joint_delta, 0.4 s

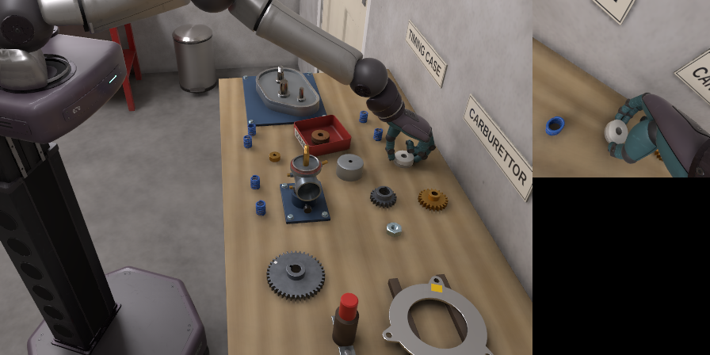R joints -41 89 -52 46 -99 -30 149, 744 292 22, 0 0 -100, 95 31 0, 39, tips 15 17 125, 24 71 125, 7 72 125, -10 40 66, -22 39 59. Torso joints 843. Base. Camera 714 -616 687, -24 72 -65, 95 31 -2

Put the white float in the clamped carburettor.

R476396550667566514330484t500511499i499497500m500495499r500500495l501501497
